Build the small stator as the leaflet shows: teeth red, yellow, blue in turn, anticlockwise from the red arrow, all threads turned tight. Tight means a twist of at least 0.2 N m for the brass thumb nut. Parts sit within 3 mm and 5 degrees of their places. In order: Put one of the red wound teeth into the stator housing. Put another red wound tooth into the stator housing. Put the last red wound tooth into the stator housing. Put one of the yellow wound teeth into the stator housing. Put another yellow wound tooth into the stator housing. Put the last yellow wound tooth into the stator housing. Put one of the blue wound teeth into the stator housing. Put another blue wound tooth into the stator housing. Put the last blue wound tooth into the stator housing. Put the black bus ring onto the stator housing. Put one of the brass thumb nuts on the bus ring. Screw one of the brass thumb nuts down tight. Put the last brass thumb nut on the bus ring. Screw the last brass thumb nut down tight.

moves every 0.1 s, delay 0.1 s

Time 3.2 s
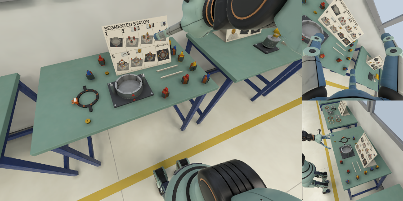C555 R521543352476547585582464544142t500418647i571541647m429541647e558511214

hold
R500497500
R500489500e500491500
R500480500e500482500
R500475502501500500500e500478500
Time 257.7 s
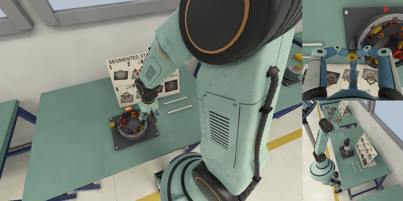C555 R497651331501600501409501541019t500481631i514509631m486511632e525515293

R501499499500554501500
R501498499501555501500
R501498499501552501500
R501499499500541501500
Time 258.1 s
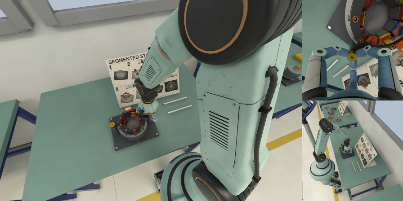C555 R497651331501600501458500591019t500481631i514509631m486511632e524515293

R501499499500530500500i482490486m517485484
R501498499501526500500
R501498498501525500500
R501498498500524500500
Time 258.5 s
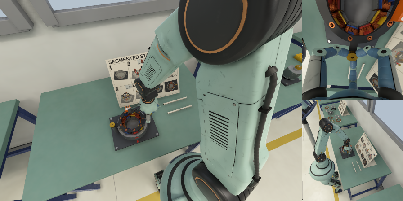C555 R497651331501600501509499600019t500481631i514509631m486510632e524515293

R501498498500524501500
R501498498501525501500
R500498498501525500500
R500498498500524500500
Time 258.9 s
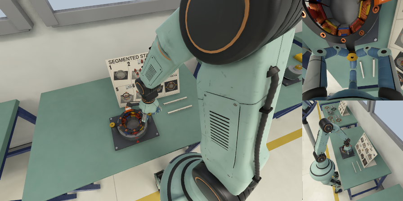C555 R497651331501600501545499589019t500481631i514509631m486510632e525514293

R500498498500524500500
R500498498500524500500
R500498498501524500500
R500498498501524500500
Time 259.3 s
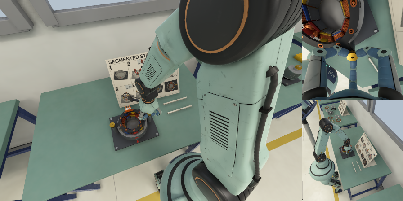C555 R497651331501600500574499567019t500481631i514509631m486510632e524515293

R500498498500525500500
R500498499500525500500
R500498499501524500500
R499498499501524500500
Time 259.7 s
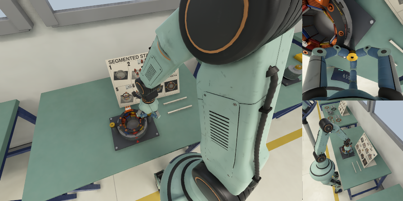C555 R498651331501600500594499535019t500481631i515508631m486511632e524515293

R499498499500524500500i481492486m516484485
R499498499500525500500
R499498499501524500500
R499498499501518500500
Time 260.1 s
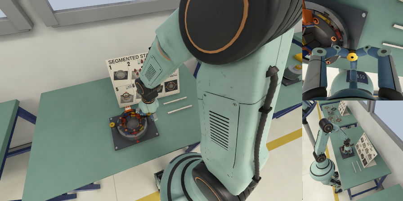C555 R497651331501600500600499499019t500481631i515508631m487511632e524515293

R499498499500512500500
R499499500500509500500t500514491i479493485m514483485
R500500500500497500500
hold
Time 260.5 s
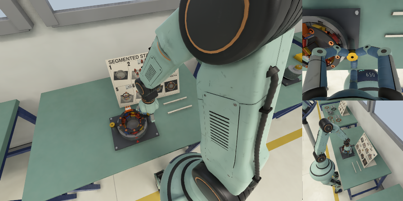C555 R497651331501600500597499478019t500481631i516507632m488512632e524515293

Ri479495485m514482484
hold
hold
R500500499500506500500
R500500499500512500500m514481484
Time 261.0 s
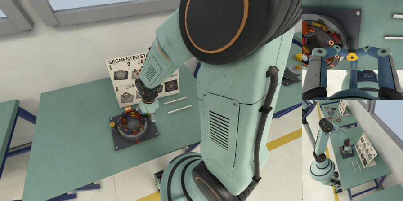C555 R498651331501600501598499482019t500481631i515508631m487512632e524515293

R500499499500514500500
R499499499501513500500
R499500499501509500500
hold
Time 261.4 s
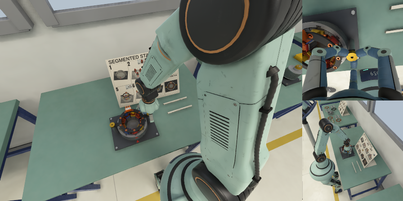C555 R498651331501600501594499466019t500481631i514509631m487511631e524515293

Rt500514490i480494486m513480484
hold
R500500500500500500500
hold
hold
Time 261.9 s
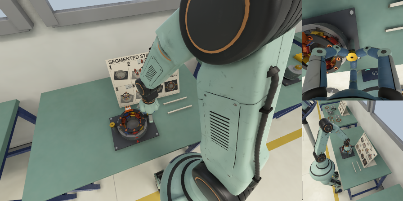C555 R498651331501600501593500464019t500481631i514509631m487511631e525515293

hold
Rt500513491i484493489m512483487
Rt500506497i492497496m506493496
R499500500t500499500i502498500m500501500
Rt500498500i504499500m498501500
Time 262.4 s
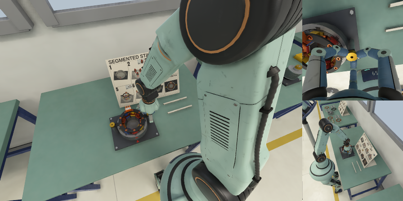C555 R498651331501600501593500464019t500480631i512511631m487510631e525515293

Rt500496500i505500500m496502500
Rt500494500i507502500m491502500
Rt500494501i508503501m490502501
Rt500498501i505502501m494501501
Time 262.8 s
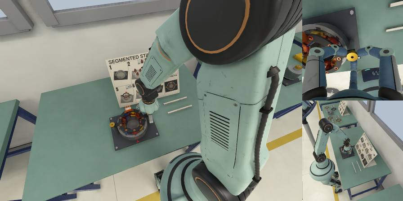C555 R498651331501600501593500463031t500475631i519512632m482513632e525515293

Ri502501501m498500501
R500498500m500499500
R500496500m500499500
R500491500
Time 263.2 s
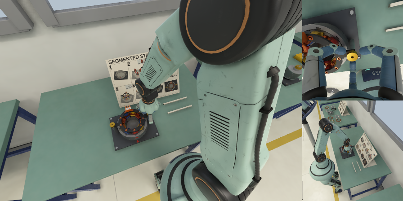C555 R498651331501600501593499463037t500474632i523513633m478514633e525514293

R500487500
R500486500
R500487500
R498478503502501501500
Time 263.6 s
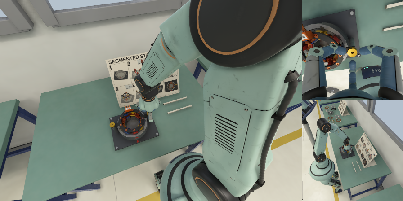C555 R497646331501600501593500463036t500474632i523513633m477513633e527512289

R495465507504501503500
R491455512508501506500
R488451518512501509500
R485448522514501511500
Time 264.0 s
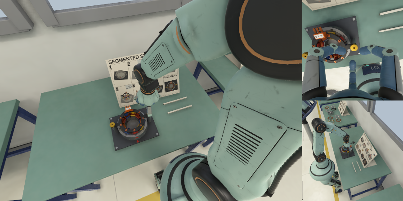C555 R495632334496600508592507462036t500474632i523513633m477513633e534508279

R484449523514501511500
R483449524515501511500
R483451524516501512500
R483460524516501513500
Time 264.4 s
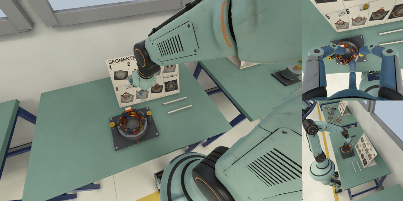C555 R488610345480594529589530465036t500474632i523513633m477513633e543505266

R484471524515501512500
R485485522513501510500
R487495519512501510500
R491500512509500507500
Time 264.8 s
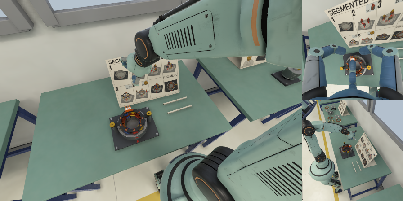C555 R479596357464578551580554473036t500474632i523513633m477513633e546504263

R496501506505500504500
R499501502
hold
hold
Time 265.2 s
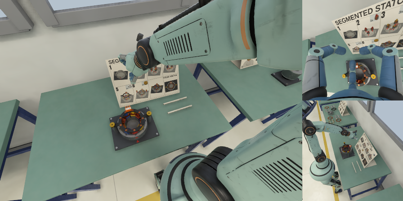C555 R478596360460573556577559477036t500474632i523513633m477513633e545504263

hold
hold
hold
hold
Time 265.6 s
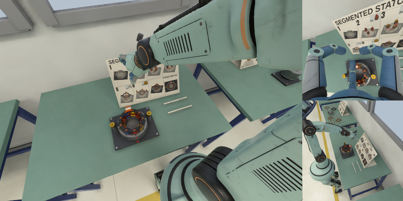C555 R478596360460573556577559477036t500474632i523513633m477513633e545504263

hold
hold
hold
hold
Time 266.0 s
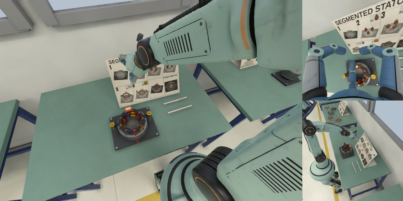C555 R478596360460573556577559477036t500474632i523513633m477513633e545504263

done
